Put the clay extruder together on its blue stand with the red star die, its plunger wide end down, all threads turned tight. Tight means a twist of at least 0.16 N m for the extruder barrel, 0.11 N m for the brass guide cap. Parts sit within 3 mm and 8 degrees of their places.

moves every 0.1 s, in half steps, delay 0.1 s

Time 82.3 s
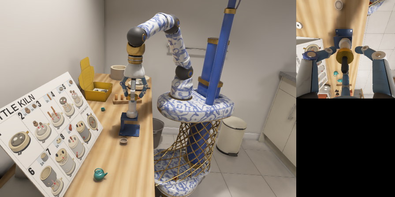C524 R493584449500600500591500459055t500465646i531518646m469518646e531511520

R500498500500390502500
R500500500498390502500
R500500500498392500500t500504500i496498500m504498500
R500500502500392500500
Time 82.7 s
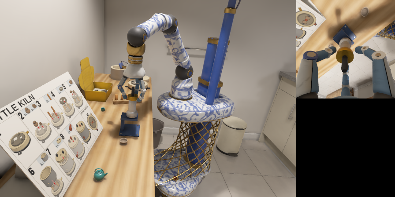C524 R493584449500600500596500528055t500465646i531518646m469518646e528511522

R500500500500404500500m504498500
R500500500500424500500i497498500m504498500
R500498500500452500500t500499500i497498500m504498500
R500498502500480500500i497498500m503498500
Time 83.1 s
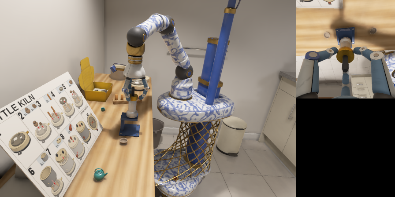C524 R493584449500600500553500585046t500468646i526516646m474516646e525512523

Ri497498500m504497500
R500500500i501500500
Rm504497500
R500500500500514500500t500504499i494497498m505497498
R500500500500538500500t500510497i486492495m512493494
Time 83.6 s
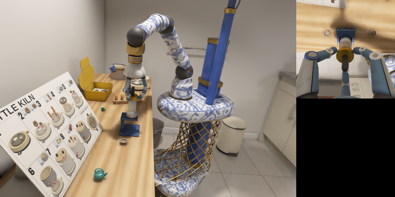C524 R493584449500600500549500587044t500467646i526515647m477514647e524512524

R500500500500566500500t500515495i480488491m518489490
R500500500500590500500m518489491
R498500500500604500500
R498500500500610500500i483490492
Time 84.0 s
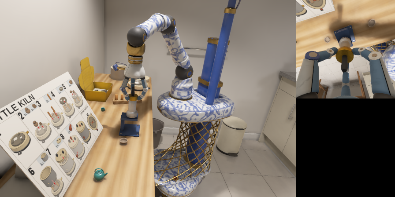C524 R493584449500600500576500565040t500469646i524514646m479513646e527511523

R498500500500610500500
R498500502500610500500
R498498502502610498500
R499500504502610498500
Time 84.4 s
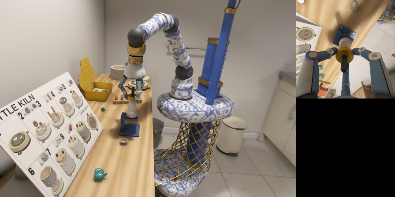C524 R493584449500600499600500492040t500469646i523514646m478513646e530510521

R499500504500610498500
R499500506500610500500
R499500506502610500500
R501500506502610498500
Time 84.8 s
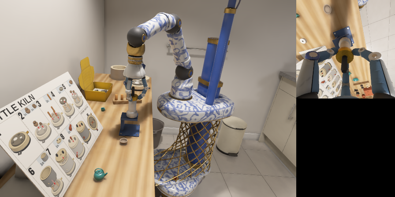C524 R493584449500600499564499423040t500470645i522515646m477514646e533510519

R501500506500610498500i485487492m518488491
R503500505500610498500
R503500505502610498500
R503500505502610498500
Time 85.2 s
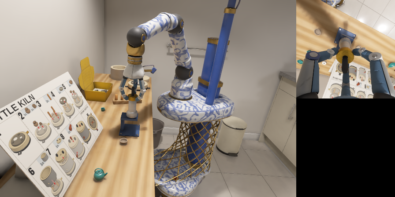C524 R492585449500600499479499402040t500471645i522516646m477515646e536510517

R505500505500610500500
R505500505500610500500i484486492m518486491
R505500503500610498500
R507500503500610498500
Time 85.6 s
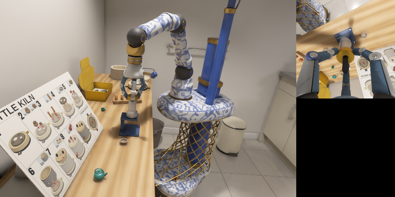C524 R492585449499600500415499447040t500471645i523516646m478515646e538510515

R506500501500610498500
R506500501500610498500
R506500501500608498500
R506500499500608500500
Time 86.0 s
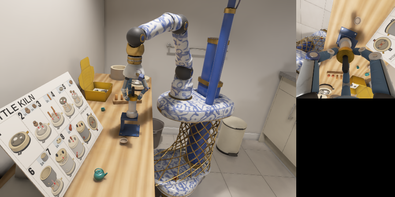C524 R492585450500600500403500525040t500470645i524515646m479515646e541510513

R506500499500608500500i481488491m516486491
R505500497500610498500
R503500497500610498500
R503500497500610500500
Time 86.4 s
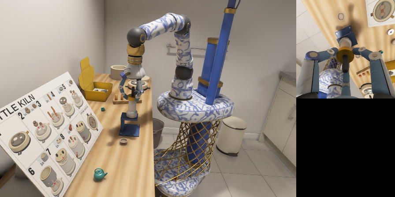C524 R492585450500600500450500587040t500470645i524514646m479514646e544510511

R503500497500610500500
R502500498498608500500i483489492m515488492
R502500498498596500500t500506498i492494497m507494497e517506486
R500498498500576500500t500501500i500500501m501500500
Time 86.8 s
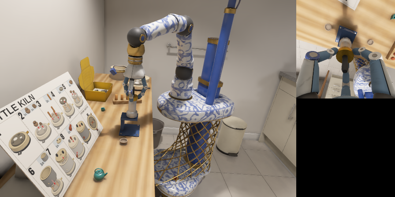C524 R493585450500600500527500596040t500470646i523514646m479514646e547511509

R500498498500548500500t500499500i501501500m499501500
R500500498500520500500t500499500i501501500m499501500
Rt500498499i501501499m498500499
Rt500497500i502501500m498500500
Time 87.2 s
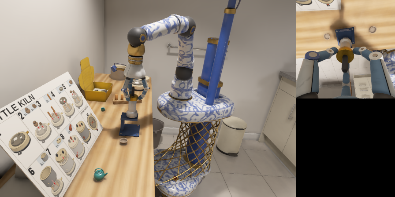C524 R493585449500600500561500579044t500468646i525516647m477516646e549511507

Ri503502500m497501500
Rt500499500i502501500
R500500502500482500500i503501500m495502500
R500500502500458500500t500500501
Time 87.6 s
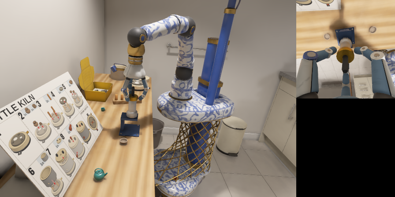C524 R493585449500600500560500580049t500466646i528517646m474517646e549512507

R498500500500428500500t500499501i502501500m496501500
R500500500500404500500
R500498500500394500500i501500500
R500498502500392500500
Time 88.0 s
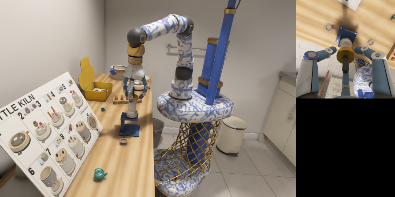C524 R493585449500600500517500598054t500465646i530518647m470518646e547511509

R500500500500390502500
R500500500500390502500
R500500500500390500500
R500500500500390500500
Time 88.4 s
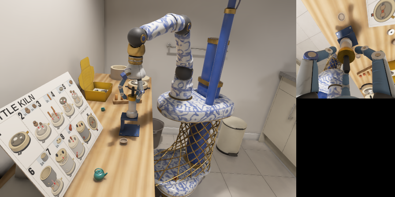C524 R493585449500600500434500575054t500465646i530518647m470518646e544510511

R500500500500390500500
R500498500500390500500
R500498500500392500500
R500500500500392500500
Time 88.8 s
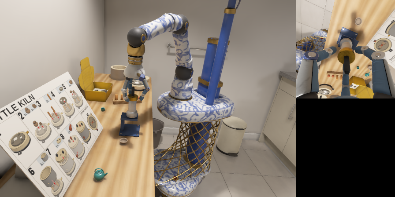C524 R493585449500600500400500504054t500465646i530517647m470518646e541510514

R500500500500390502500
R500500500500390500500
R500498502500392500500
R500500500500392500500
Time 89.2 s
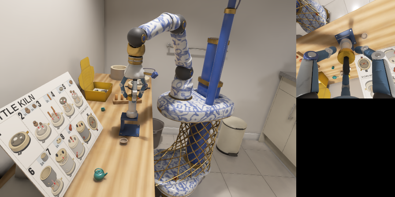C524 R493585449500600500427500431054t500465646i530517647m470518646e538510516

R500500500500390502500
R500500500500390502500
R500498500500390500500
R500500500500390500500
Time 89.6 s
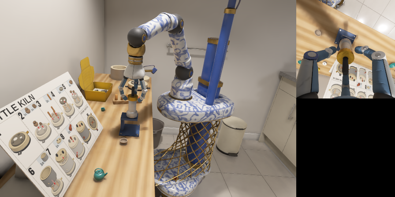C524 R493585449500600500488500401054t500465646i530517647m470518646e535510518

R500500500500392500500
R500500502500392502500
R500500500500390502500
R500500500500390500500
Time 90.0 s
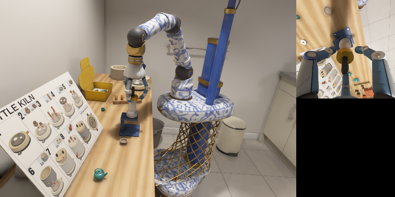C524 R493585449500600500563500422054t500465646i530517647m470518646e532510520

R500500500500390500500e491502504
R500498502500390502500
R502498500500390502500
R498500500500392500500t500501500i499499500m501499500
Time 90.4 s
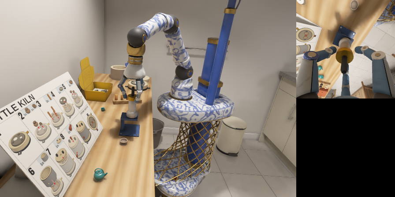C524 R493585449500600500600500502054t500465646i530517647m470518646e530511521

R498500500500392500500t500505500i496498500m504497500
R500500502500392500500
R500500502500406502500t500505500i496498500m504498500
R500500500500430500500t500499500i496498500m504498500
